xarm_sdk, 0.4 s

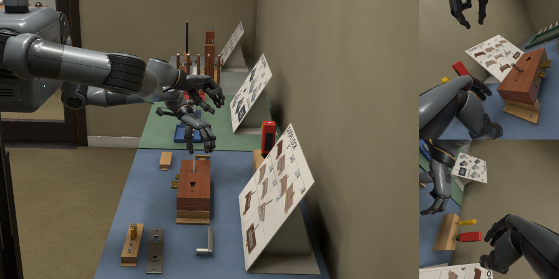R 595 151 299, 68 -20 -71, 50 83 25, 28, tips 17 23 123, 25 68 125, 6 68 125, -13 40 67. L 547 292 89, 18 -31 -93, -76 56 -33, 64, tips 17 -6 124, 27 -87 125, 6 -87 124, -13 -40 67. Base. Camera 586 -1481 826, 0 93 -37, 100 1 3
right.set_servo_cartesian([595.0, 150.7, 298.9, 160.4, 41.5, 135.4])
right.set_gripper_position(248)
right.move_thumb(16.6, 23.4, 123.4)
right.move_index(25.4, 67.8, 124.9)
right.move_middle(5.6, 68.0, 124.6)
right.move_ring(-13.1, 40.2, 66.9)
left.set_servo_cartesian([546.7, 292.4, 89.4, -160.4, -8.0, -129.6])
left.set_gripper_position(569)
left.move_thumb(16.8, -6.2, 123.6)
left.move_index(27.2, -86.8, 124.7)
left.move_middle(5.6, -87.1, 124.3)
left.move_ring(-13.1, -40.3, 67.0)
base.move(0.0, 0.0, 0.0)

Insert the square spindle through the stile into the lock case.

right.set_servo_cartesian([588.4, 159.7, 277.6, 169.1, 34.7, 127.6])
right.set_gripper_position(214)
right.move_thumb(16.8, 25.5, 123.5)
right.move_index(25.4, 67.4, 123.9)
right.move_middle(5.6, 66.4, 124.6)
right.move_ring(-13.1, 40.3, 67.4)
left.set_servo_cartesian([546.7, 292.3, 89.4, -160.4, -8.0, -129.6])
left.set_gripper_position(570)
left.move_thumb(16.9, -6.0, 123.6)
left.move_index(27.3, -86.7, 124.6)
left.move_middle(5.6, -87.5, 124.3)
left.move_ring(-13.1, -40.2, 67.0)
